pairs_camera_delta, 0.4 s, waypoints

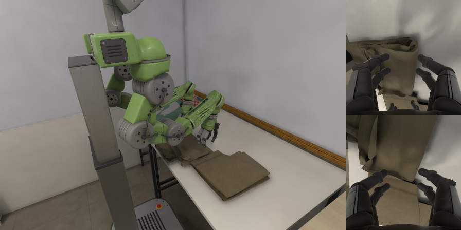R 188 148 1014, -10 90 43, 71 -25 66, 66, tips 18 -41 147, 18 41 146, -18 40 146, -18 -41 146. L 90 73 1174, -3 95 33, 89 -13 45, 60, tips 18 38 147, 18 -38 147, -18 -38 147, -18 38 147. Base. Camera 684, -6 -89 -44

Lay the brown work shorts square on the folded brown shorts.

R: position x=+11 y=+4 z=+14 rotation rx=-2.0 ry=+14.9 rz=+8.3 grip=+1 thumb thumb_x=+0 thumb_y=+0 thumb_z=+0 middle middle_x=+0 middle_y=+0 middle_z=+0 ring ring_x=+0 ring_y=-1 ring_z=+0 | L: position x=+18 y=+6 z=+11 rotation rx=-0.3 ry=-0.3 rz=+0.9 grip=+1 thumb thumb_x=+0 thumb_y=+0 thumb_z=+0 index index_x=+0 index_y=+0 index_z=+0 middle middle_x=+0 middle_y=+0 middle_z=+0 ring ring_x=+0 ring_y=+0 ring_z=+0 | base forward=+0 left=+0 turn_left=+0.0
